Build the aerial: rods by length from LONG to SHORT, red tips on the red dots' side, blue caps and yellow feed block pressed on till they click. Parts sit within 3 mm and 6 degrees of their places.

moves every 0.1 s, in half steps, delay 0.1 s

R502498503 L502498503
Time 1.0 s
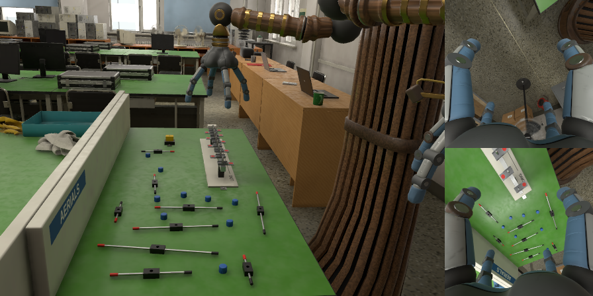C519 R501568595500600500532500405196t500390679i609500679m500609679r391500679e606502590 L609563397500600500468500595195t500610679i610500679m500390679r390500679e574484495

Li503500499r497500499
Li513500495r487500495
Li523500489r477500489
Li529500483r471500483
Li522500484r478500484
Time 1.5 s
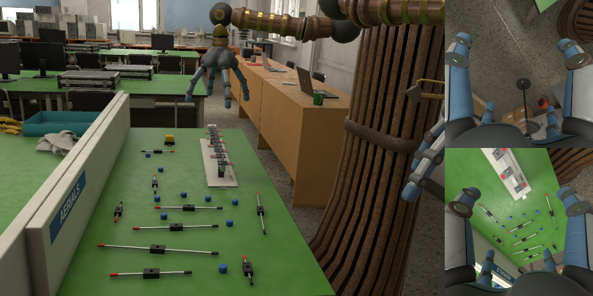C519 R502568595500600500532500405196t500390679i609500679m500609679r391500679e606502590 L609563397500600500468500595195t500610679i623500674m500390679r377500674e574484495

Li511500491r489500491
Li505500496r495500496
hold
hold
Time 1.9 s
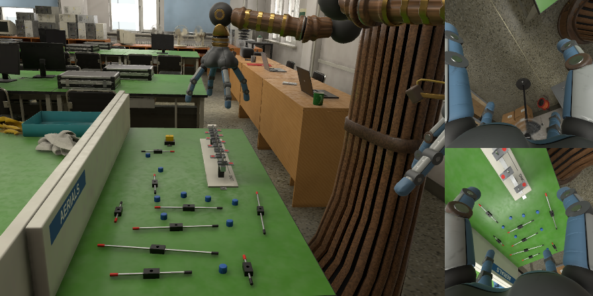C519 R502568595500600500532500405196t500390679i609500679m500609679r391500679e606502590 L609563397500600500468500595195t500610679i641500662m500390679r359500662e574484495

Li505500496r495500496 B502499497
B508495491
Li502500498r498500498 B517490482
B525484473
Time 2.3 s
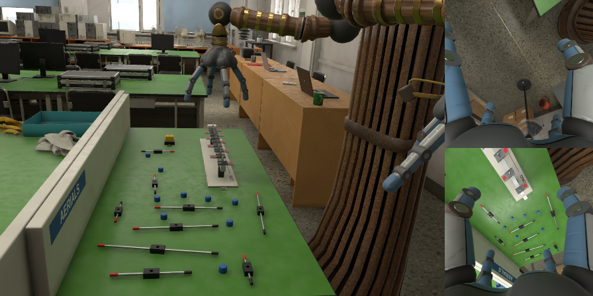C519 R500567598500600500530500405196t500390679i609500679m500609679r391500679e604502590 L604563398499600501470499595195t500610679i646500658m500390679r354500658e571484497

B531480465
B536476460
B540474456
L506496503 B541473454
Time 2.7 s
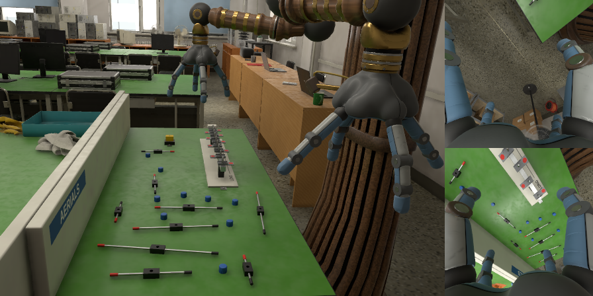C519 R480568619500600500520500402196t500390679i609500679m500609679r391500679e585502599 L561563409500600501481499598195t500610679i646500657m500390679r354500657e544484509

B540474454
B539475455
B536477459
B531480465
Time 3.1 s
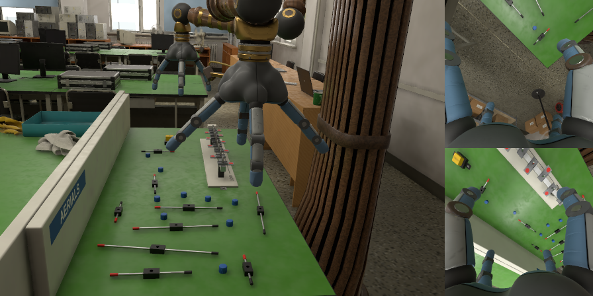C519 R462568648500600500506500400196t500390679i609500679m500609679r391500679e564502613 L513563429500600500495500600195t500610679i646500657m500390679r354500657e509484530

B524484472
B517489480
B509494489
hold
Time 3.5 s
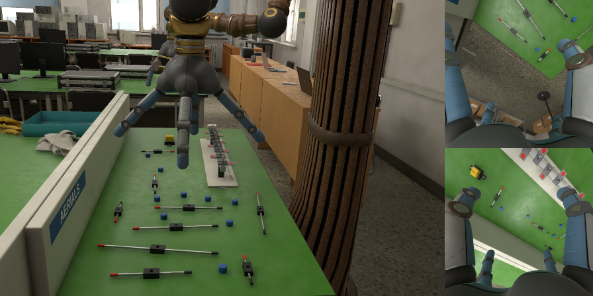C519 R453568665501600500498500400196t500390679i609500679m500609679r391500679e551502624 L488563443501600500502500600195t500610679i646500657m500390679r354500657e489484546

hold
hold
hold
hold
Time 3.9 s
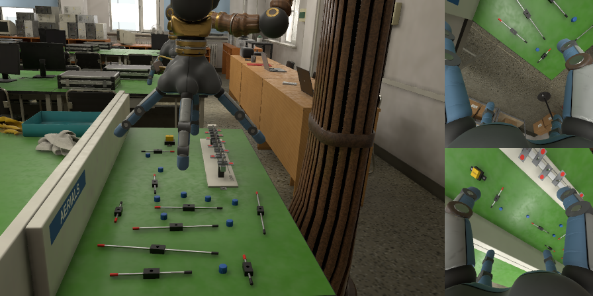C519 R454567664500600500498500400196t500390679i609500679m500609679r391500679e551502624 L489563442500600501502499600195t500610679i646500657m500390679r354500657e488484546

hold
hold
hold
hold
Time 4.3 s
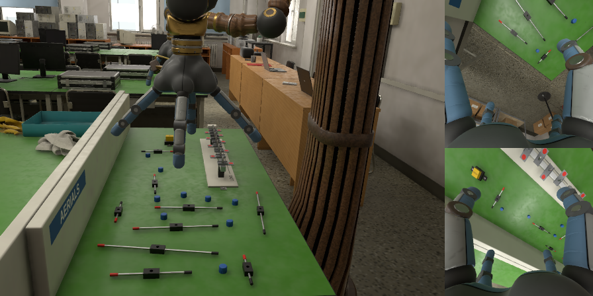C519 R453568665500600500498500400196t500390679i609500679m500609679r391500679e549502625 L487563443500600500502500600195t500610679i646500657m500390679r354500657e487484547

hold
R504502502 L504500502
R500512504e492512502 L500510504e501512497
R500526504e493526499 L498524505e500526496
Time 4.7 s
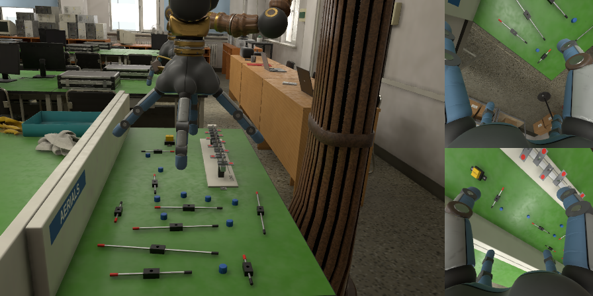C519 R454568665500600500498500400196t500390679i609500679m500609679r391500679e550502625 L488563442500600500502500600195t500610679i646500657m500390679r354500657e488484547

R500538504e495538498 L500536504e500538496
R501548502e497542502 L501544502e503544494
R503550501e498544504 L503548501e506546494
R505546502e497542502 L505546502e504544495
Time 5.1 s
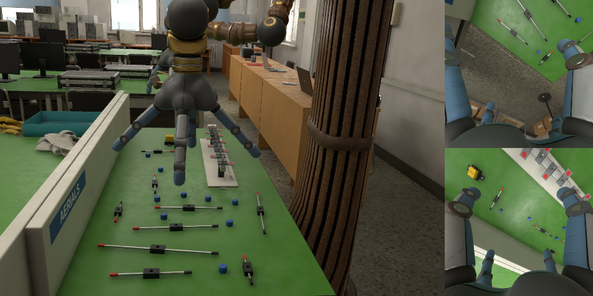C519 R453576665500600500498500400196t500390679i609500679m500609679r391500679e550510625 L487571443500600500502500600195t500610679i646500657m500390679r354500657e488492547

R505540502e496540500 L505540502e500540496
R504538502e495540498 L504536502e500540496
R501540502e494540501 L502538503e500542496
R501540502e494540501 L502538503e502540495
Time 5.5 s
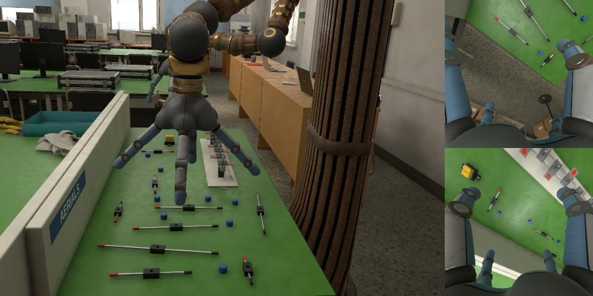C519 R454586665500600500498500400196t500390679i609500679m500609679r391500679e550519625 L488581443500600500502500600195t500610679i646500657m500390679r354500657e488502547

R502540503e494538501 L501538502e502540495
R502538503e496538500 L503536501e502538495
R503538501e496538500 L504536502e500538496
R503536501e495538498 L504534502e500538496
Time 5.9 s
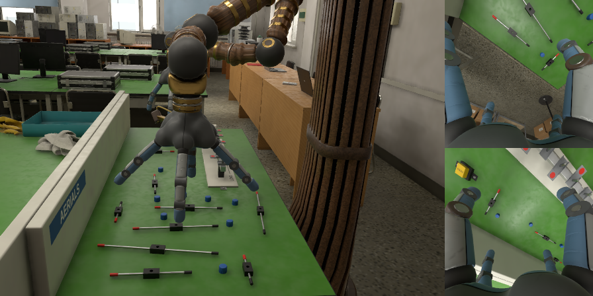C519 R453596665500600500498500400196t500390679i609500679m500609679r391500679e550528625 L488591443500600500502500600195t500610679i646500657m500390679r354500657e488511547

R504528502e494536497 L502526503e498536497
R502514503e494522497 L502514503e498524497
hold
hold
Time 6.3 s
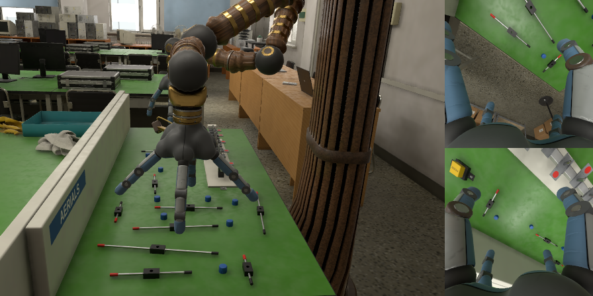C519 R453602665500600500498500400196t500390679i609500679m500609679r391500679e550536625 L488597443500600500502500600195t500610679i646500657m500390679r354500657e488518547

hold
hold
hold
Ri503500499r497500499
Ri512500495r488500495
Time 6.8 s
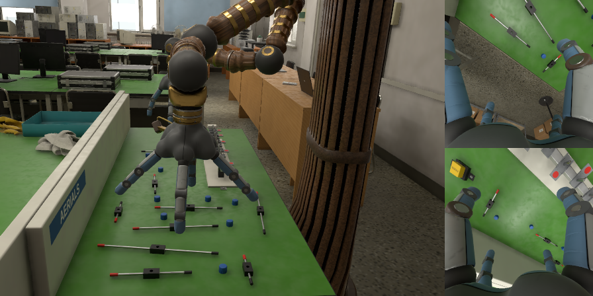C519 R453601665500600500498500400196t500390679i609500679m500609679r391500679e550536625 L488597443500600500502500600195t500610679i646500657m500390679r354500657e488518547

Ri521500490r479500490
Ri524500487r476500487
Ri520500487r480500487
Ri516500488r485500488
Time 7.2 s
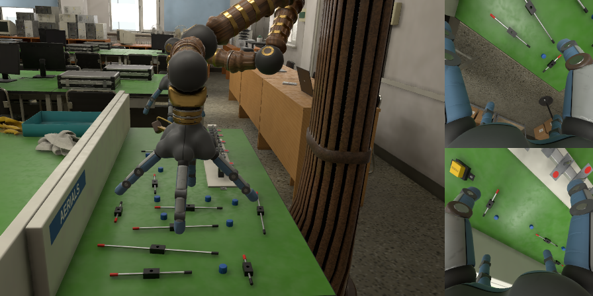C519 R453602665500600500498500400196t500390679i625500672m500609679r375500672e550536625 L488597443500600500502500600195t500610679i646500657m500390679r354500657e488518547

Rr490500492
Ri506500495
Rr497500498
R503494501t500505500m500495500 L503490501t500494500m500506500
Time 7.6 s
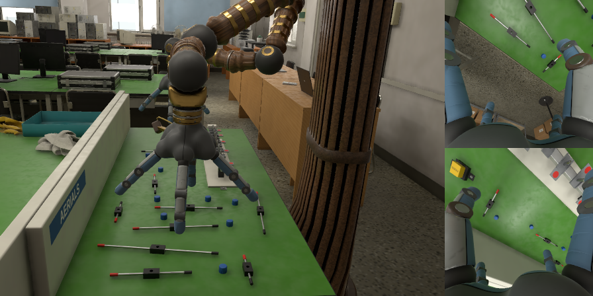C519 R453602665500600500498500400196t500390679i644500659m500609679r355500658e550536625 L488597443500600500502500600195t500610679i646500657m500390679r354500657e488518547

R504484502t500511500m500489500 L501480502t500489500m500511500
R512478509t500512500m500489500 L497480511500504500500t500489500m500512500
R525480525t500509500m500489500 L490490527500510500500t500491500m500511500
R545486548t500506500m500489500 L481506540500524500500t500494500m500511500
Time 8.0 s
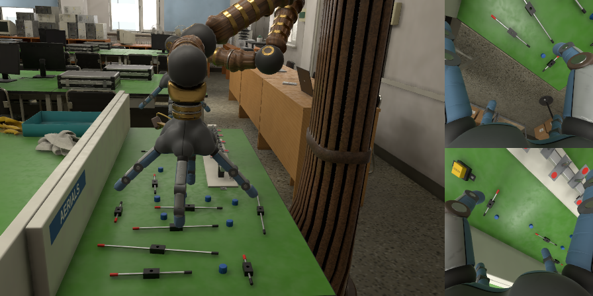C519 R454599665500600500498500400179t500401679i646500658m500599679r354500657e550535624 L487594443500600501503499600178t500599679i646500657m500401679r354500657e487517548

R566490573t500505500m500489500e526522513 L475522549500546500500t500495500m500511500
R575496591t500505500m500489500e524526518 L476528548500562500500t500495500m500511500
R574502607t500507500m500489500e507516517 L480528541500568500500t500493500m500511500
R561510620t500508500m500489500e478506515 L483528535500570500500t500492500m500511500
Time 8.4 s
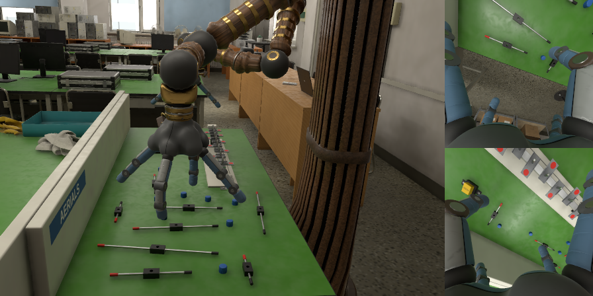C519 R467597680499600500498500400157t500409679i646500658m500586679r354500657e556540627 L482598453500600500534500594157t500591679i646500657m500415679r354500657e488523557

R540516624t500508500m500489500e457514534 L482528533501572502500t500492500m500512500
R513520628t500508500m500489500e442530560 L482530533501572502500t500492500m500512500
R484524631t500508500m500489500e430534579 L482528533500572500500t500492500m500512500
R461528621t500508500m500488500e423526583 L485528531500568500500t500492500m500512500
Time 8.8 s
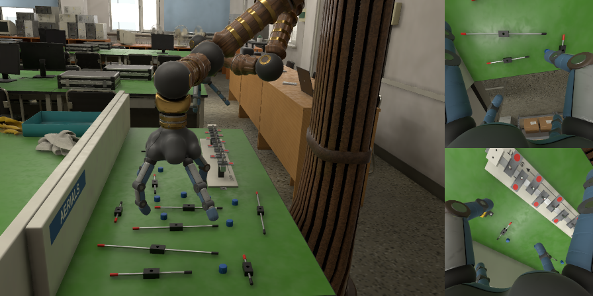C519 R475600706500600500498500400134t500419679i646500658m500572679r354500657e549544635 L478605459500600500578500562132t500581679i646500657m500429679r354500657e494532563

R445528602t500508500m500488500e423514576 L486526528501564502500t500492500m500512500
R437528588t500508500m500488500e425504570 L489526525501562502500t500491500m500512500
R430532576t500511500m500487500e426496565 L487528526499564503500t500489500m500512500
R428534568t500512500m500487500e431490560 L488532527500568500500t500488500m500513500
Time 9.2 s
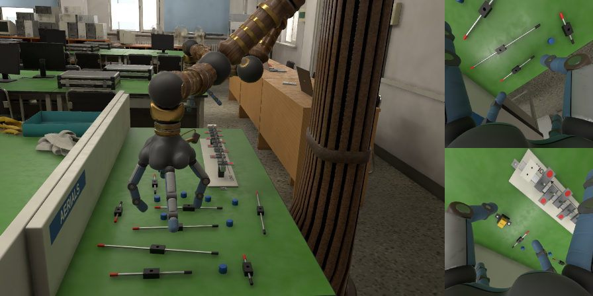C519 R464606729501600499498499400109t500430679i646500658m500558679r354500657e532548652 L474611466501600500599499516107t500570679i646500657m500443679r354500657e500539566

R437534552t500512500m500487500e445490549 L486532528500572500500t500488500m500513500
R452534537t500513500m500487500e462492535 L486532528501572502500t500487500m500513500
R471528518t500513499m500487499 L488534527499572503500t500487500m500513500
R488518507t500513499m500487499 L490536527499572503500t500487500m500512500e531524506
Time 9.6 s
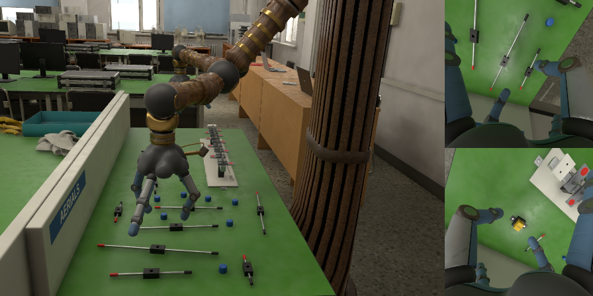C519 R451614741502600499498499400077t500445679i646500658m500542679r354500657e519546664 L471619471501600500593499462076t500554679i646500657m500459679r354500657e507546569

R496506500t500513500m500494500 L490536527501570502500t500487499m500506499e527518503
Rt500512500m500495500 L489536525500570500500t500487499m500505499e527518499
R500500500t500512500 L489538522500572500500t500487500e529520498
Rt500505498i499500501m500490497r501500501 L489540522501572502500t500496498i498500501m500510496r502500501e528518496
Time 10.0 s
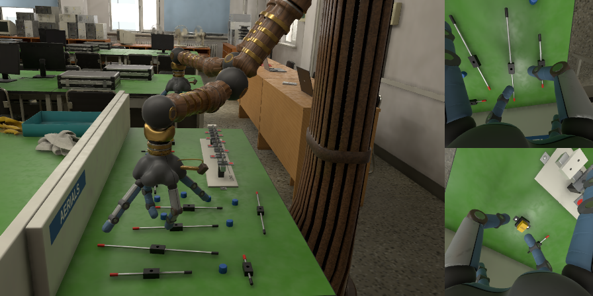C519 R449616742500600500498500400049t500462679i646500658m500531679r354500657e519546665 L468627477501600500559500420048t500537679i646500657m500469679r354500657e515551570

Rt500517491i494500505m500472485r504500503 L489544522499570503500t500484491i494500505m500529485r506500505e527514494
Rt500501500i501500500m500499500r500500499 L490548519499562503500t500498499i501500500m500502499r499500500e524510493
Rt500510496i497500502m500489494r501500501 L495556516500548500500t500486495i498500502m500513493r502500502e516508491
Rt500493505i503500497m500516507r497500498 L498556513500532500500t500508505i503500497m500483508r497500497e507504489
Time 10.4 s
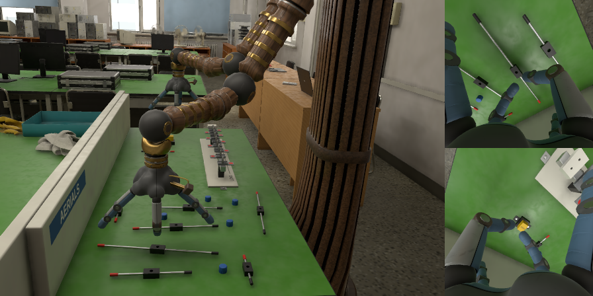C519 R449617742500600500498500400018t500476674i643500660m500513672r357500660e519546665 L465637481500600500511500401016t500523674i643500660m500488671r357500660e521555568

Rt500496503 L499542507499516503500t500503502i501500499m500494503r499500499e502500492
Rt500494504 L499524503t500508505i503500498m500486507r497500498e500498496
L502510503
Rm500502501 L504500502
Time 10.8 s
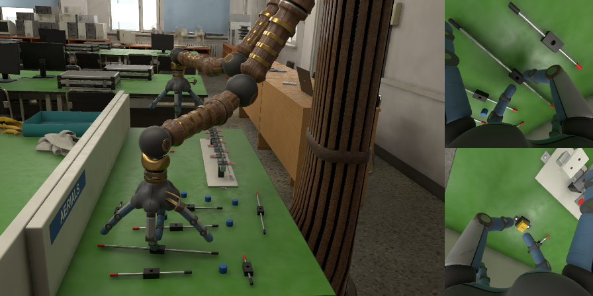C519 R449617742500600500498500400037t500471678i645500658m500527678r355500658e519546665 L464647482500600500495500400031t500527677i645500658m500477677r355500658e522556567

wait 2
Lm500499500
hold
R504498502 L502496503
R505498504 L502494503
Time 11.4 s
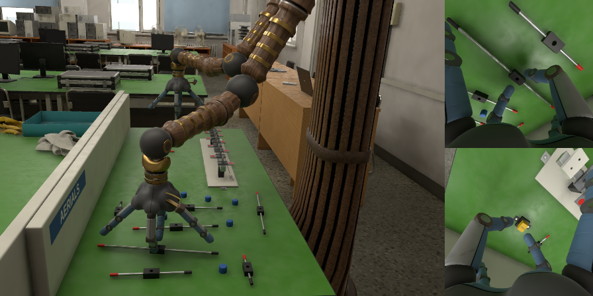C519 R449617742500600500498500400040t500470679i645500657m500529679r355500659e519546665 L464648482500600500496500400038t500529679i646500657m500471679r354500657e523556567

hold
hold
hold
Le501500493
Le511504487
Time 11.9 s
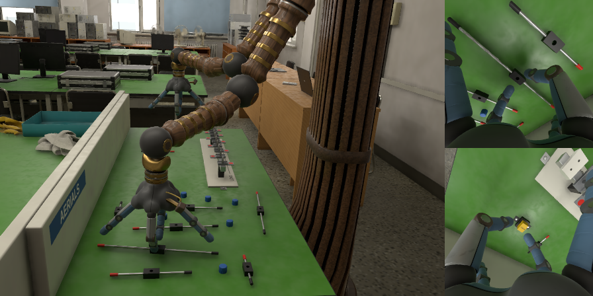C519 R449616742500600500498500400040t500470679i645500657m500529679r355500659e519546665 L464647482500600500496500400038t500529679i646500657m500471679r354500657e523556567

Le518508483
Le520508482
Le520508482
Le517506481
